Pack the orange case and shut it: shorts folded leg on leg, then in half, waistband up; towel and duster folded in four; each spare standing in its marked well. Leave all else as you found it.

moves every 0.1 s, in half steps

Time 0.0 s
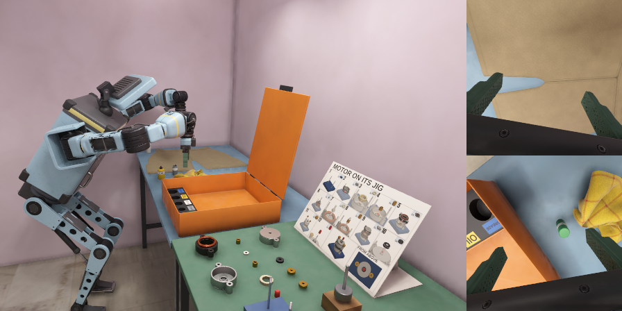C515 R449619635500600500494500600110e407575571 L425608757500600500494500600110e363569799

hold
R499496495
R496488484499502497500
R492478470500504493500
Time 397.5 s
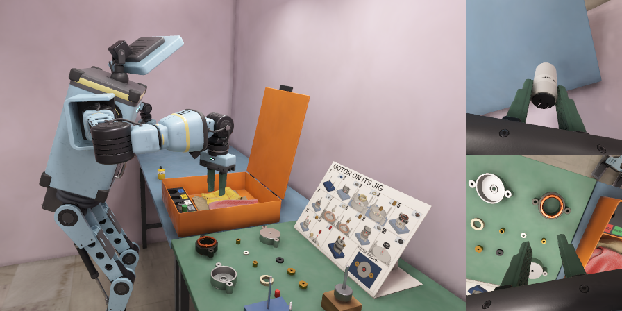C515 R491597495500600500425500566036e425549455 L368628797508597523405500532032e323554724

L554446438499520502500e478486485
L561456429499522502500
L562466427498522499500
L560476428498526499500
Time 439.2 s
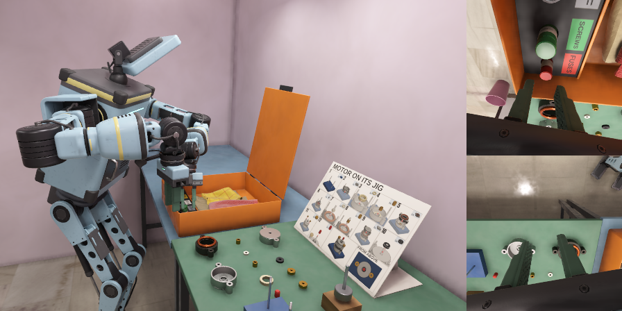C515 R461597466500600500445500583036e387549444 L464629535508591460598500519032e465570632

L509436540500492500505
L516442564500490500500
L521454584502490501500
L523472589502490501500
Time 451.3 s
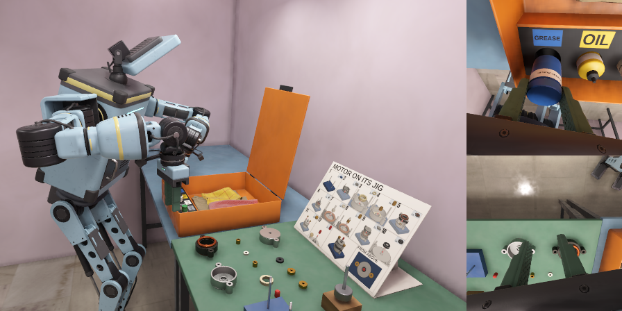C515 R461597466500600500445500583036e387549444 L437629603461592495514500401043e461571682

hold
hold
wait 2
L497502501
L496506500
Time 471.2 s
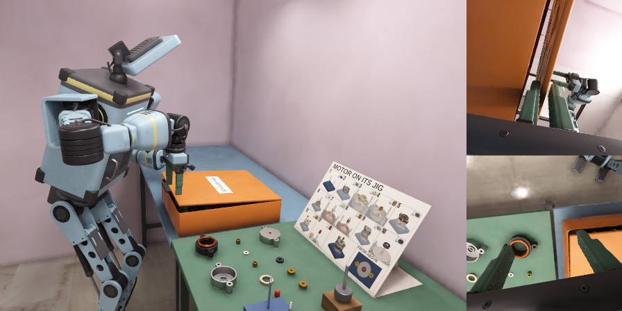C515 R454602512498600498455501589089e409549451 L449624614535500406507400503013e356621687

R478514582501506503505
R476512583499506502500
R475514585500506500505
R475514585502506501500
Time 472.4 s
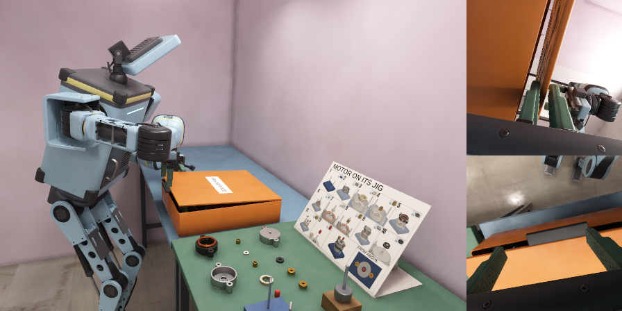C515 R438615562495600498464500593110e445557487 L449624613535500406507400502014e356621687

R491522525
R495512513
hold
hold
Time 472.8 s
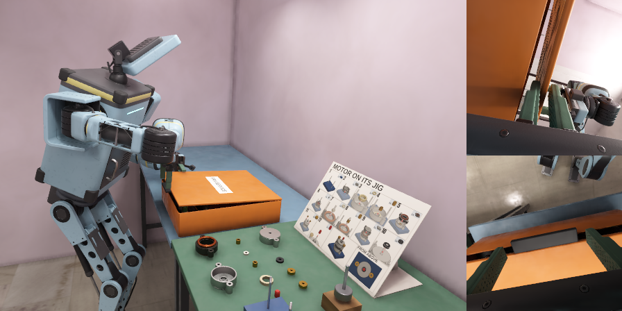C515 R437618566495600498464500593110e447559490 L449624613535500406507400502014e356621687

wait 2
R500502500
R500506500
R500510500500502500500
R501512498
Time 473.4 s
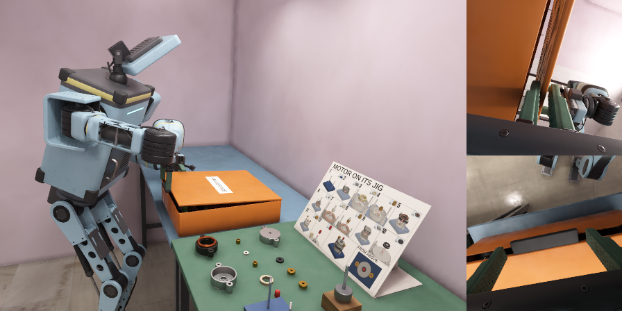C515 R437620566495600498465500594110e447560490 L449624613535500406507400502013e356621687

R501512498
R500510500
R500510500
R500510500
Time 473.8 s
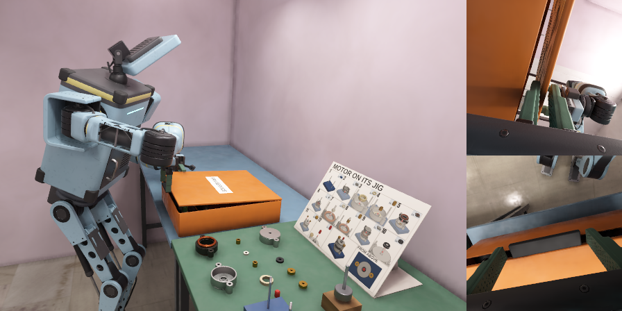C515 R437622566495600498465500594110e446561490 L449624613535500406507400502014e356621687

R500510500
R500510500
R500512500
R500512500
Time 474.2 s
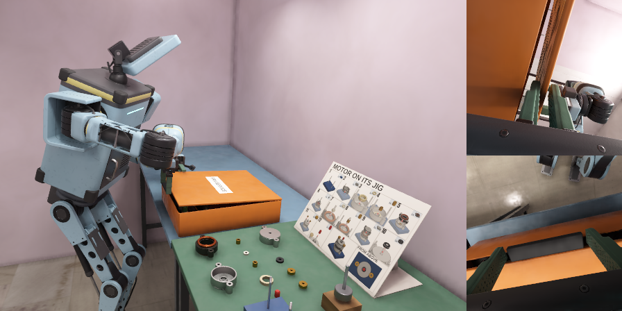C515 R437624566495600498465500594110e446563490 L449624613535500406507400502014e356621687

R500510500
R500510500
R499508502
hold
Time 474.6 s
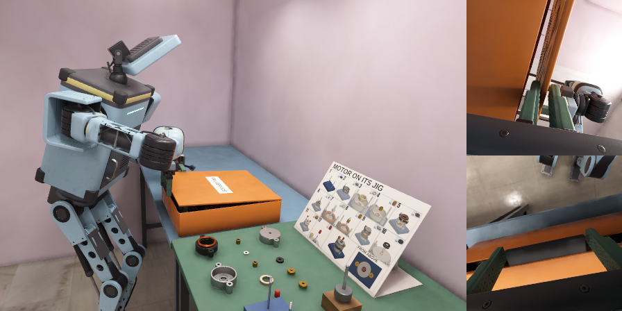C515 R437626566495600498465500594110e446564490 L449624613535500406507400502014e356621687

hold
hold
R500500500501500498489
R498500499501500498478
hold
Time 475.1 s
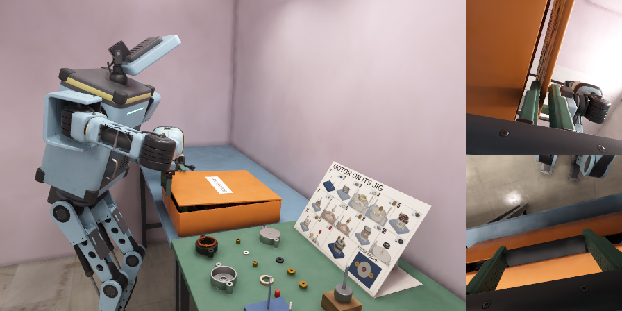C515 R437627566496600499465500594100e446564490 L449624613535500406507400502014e356621687

R498500499498498499500
hold
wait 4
L499502506e494504490
L497504510e488504481
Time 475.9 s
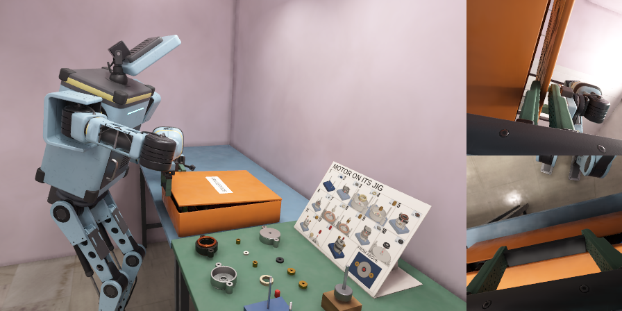C515 R437627566496600499465500594100e446564490 L449625614535500406507400503013e356621686

R498500499 L493502517e483504477
L491500520e482502476
L489502524e480502475
L489500528e481502473
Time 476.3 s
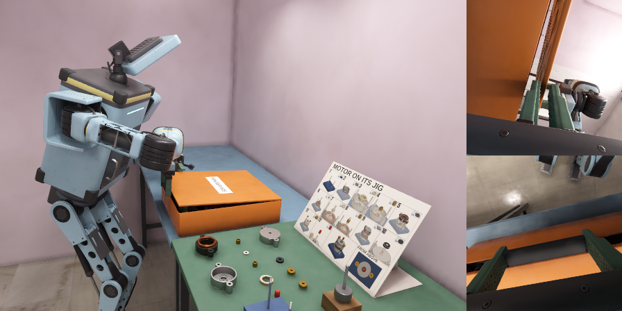C515 R437627566496600499465500594100e446564490 L447625619535500406507400503013e352621681

L488500530e481502473
L488500530e484502475
L489500528e489502480
L492500523e491502483
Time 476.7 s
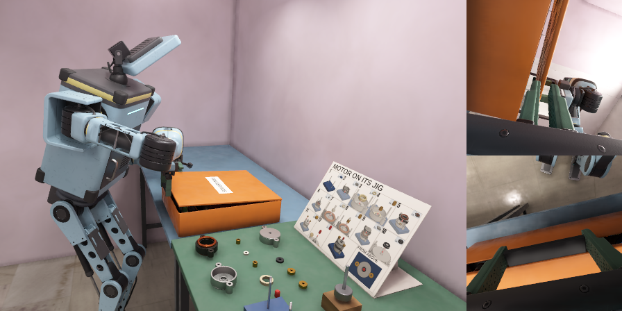C515 R437627566496600499465500594100e446565490 L445625625535500406507400502013e349622676

L495500518e494502487
L495500513e496500491
hold
hold
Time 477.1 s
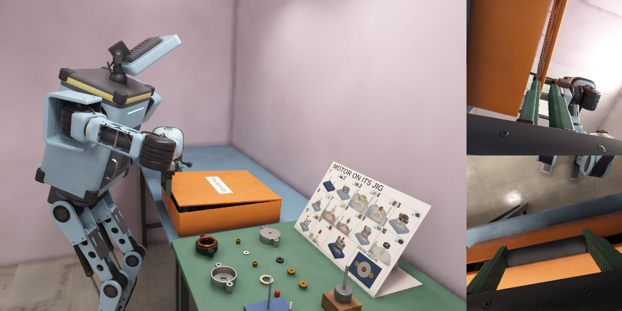C515 R437627566496600499465500594100e446564490 L444625628535500406507400503013e348622674

hold
R498500499
R498504499
R498506499498498499500
R498508499499498497500
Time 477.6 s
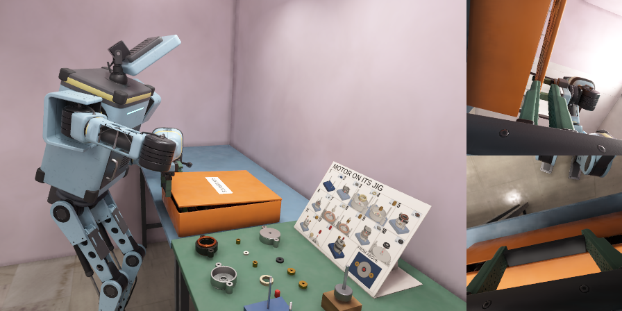C515 R437628566497600499465500594100e446565490 L444625628535500406507400503013e348622674

R498508499
R498508499
R498506499498498499500
R498508499499498497500
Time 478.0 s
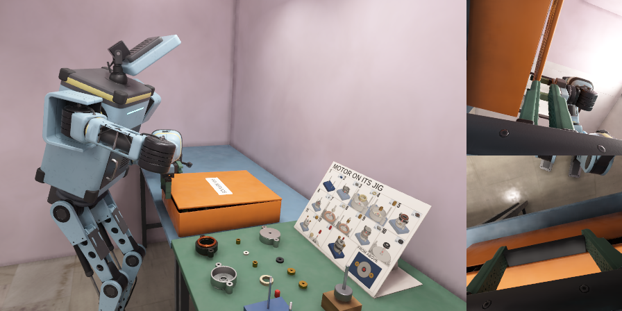C515 R437630566498600500465500594100e445566489 L444625628535500406507400503013e348622674

R498508499
R498508499
R498508499498498499500
R498508499498498499500
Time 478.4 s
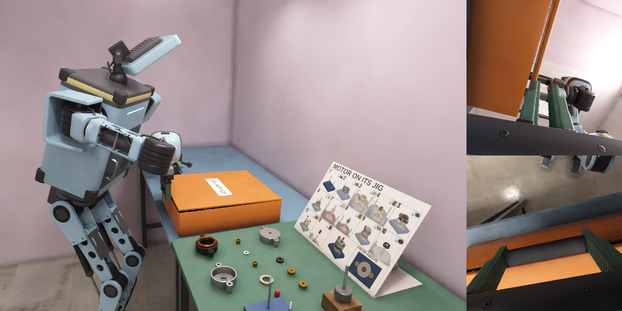C515 R437632566500600500465500594100e445568489 L444625628535500406507400503013e348622674

R498506499498498499500e503496502
R498506499498498499500e503496502
R498508499498498499500e502500504
R498508499499498497500
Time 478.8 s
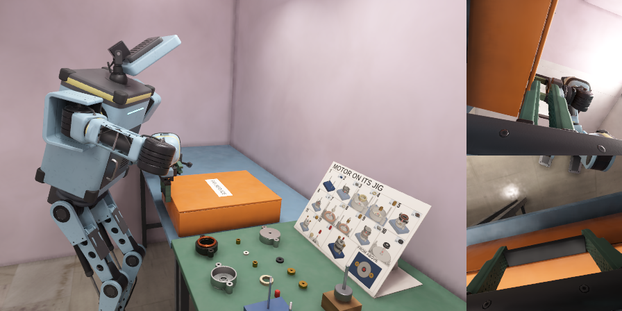C515 R437633566501600501465500594100e445568489 L444625628535500406507400503013e348622674

R498508499
R498512499
R500500500500500500500
hold
hold
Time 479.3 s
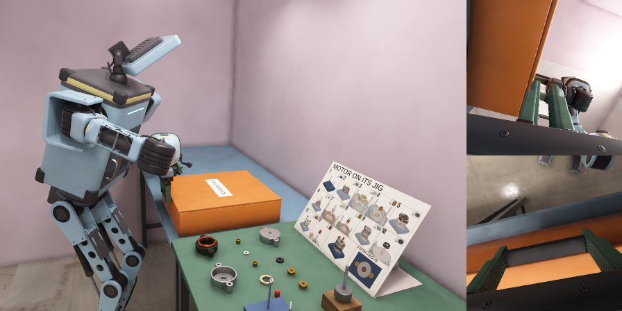C515 R437633566502600501465500594100e445568489 L444625628535500406507400503013e348622674

hold
hold
hold
R500500500500500500510
hold
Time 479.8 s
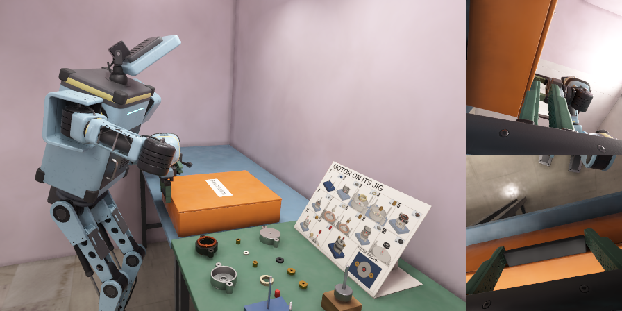C515 R437633566502600501465500594110e445568489 L444625628535500406507400503013e348622674

hold
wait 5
R500492500 L499496506500500500508
R498480499 L497490514500500500525
R498468499 L493484524
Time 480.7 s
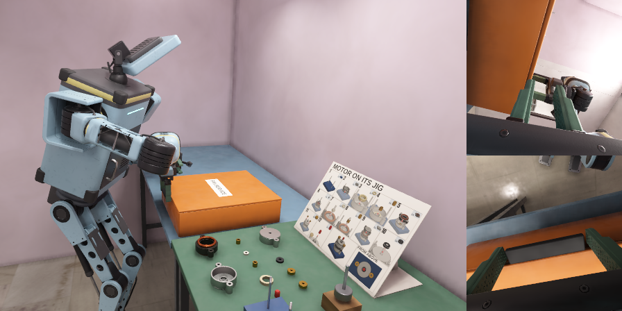C515 R437631566502600501465500594110e445567489 L444624629535500406507400503034e347621675

R499460502 L492480530500500500524
R500456500 L492474534499500502500
R501452498 L493470540498500503519
R503452495 L495468541496500511500
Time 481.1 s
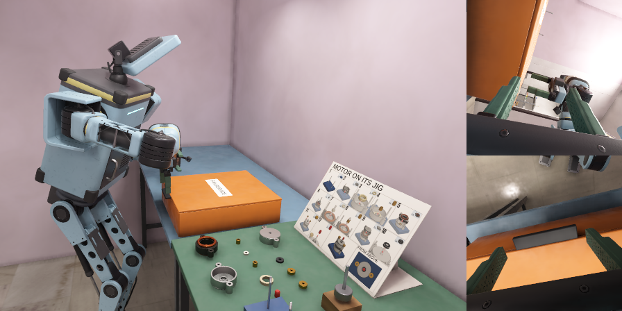C515 R437622565502600501465500594110e446561488 L442618636535500406509400503071e346619679

R508454491 L498466540493500517513
R515456481 L502464540492500518500
R519458474e486466471 L505464540493500521513
R523460467e480466466 L508464539493500521500
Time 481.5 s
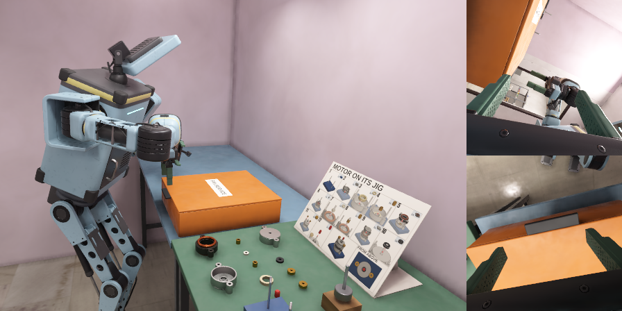C515 R439612562502600501465500594110e444555484 L442611645535501406523403508096e346616686

R527462465 L509462540492500518509
R528468463 L510466535493500517500
R525476464 L510470531494500515505
R521482471 L509476524496500511500
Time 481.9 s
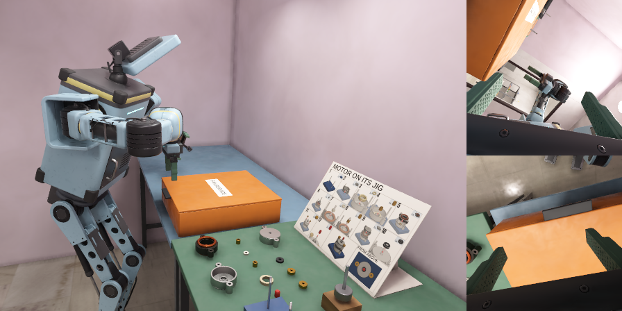C515 R445605554502600501465500594110e439550476 L444603653535500406535407513110e349613694

R514488480 L507482516495500509500
R508494491
L501498503
hold
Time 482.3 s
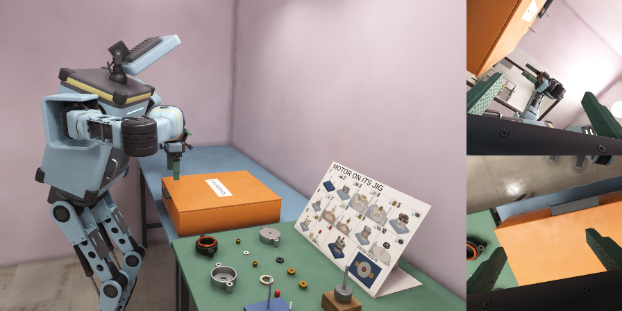C515 R447603551502600501465500594110e437549474 L445601655535500406539409515110e350612696

R500500500
hold
hold
hold
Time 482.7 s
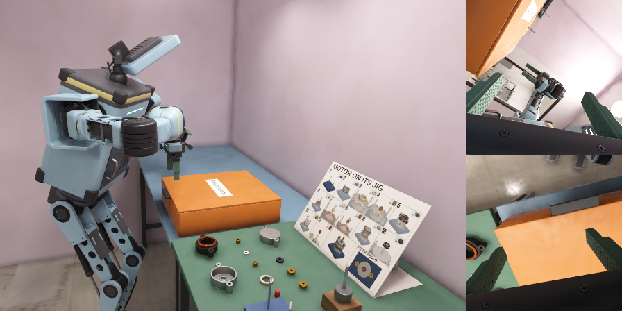C515 R447603551502600501465500594110e437549474 L445601655535500406539409515110e350612696

hold
hold
hold
hold
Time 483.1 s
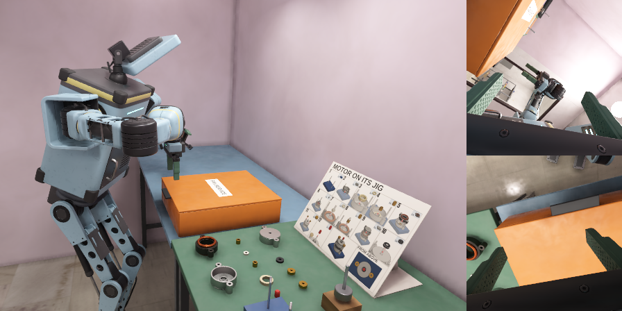C515 R447603551502600501465500594110e437549474 L445601655535500406539409515110e350612696

done
